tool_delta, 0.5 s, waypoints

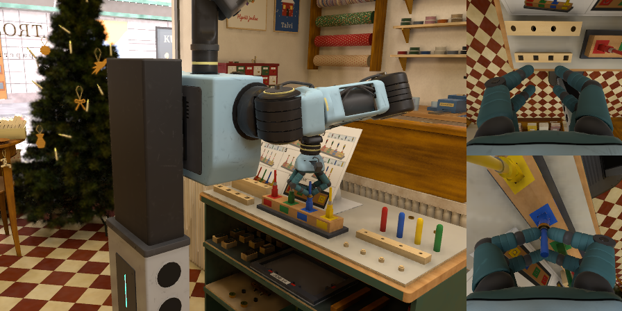R 230 394 1164, 0 100 0, -99 0 -14, 6, tips 19 -11 108, 19 11 108, -19 6 108, -19 -6 108. L 15 287 1379, 0 100 -1, 61 -1 -79, 30, tips 18 23 131, 19 -23 131, -19 -23 131, -19 23 131. Base. Camera 481, 0 23 97, 100 -1 0

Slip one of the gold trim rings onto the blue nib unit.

R500500503500500500496t500501500i500498499m500498499r500502500 L500500500500500500499t500501500i500500500m500500500r500500500 B500500500
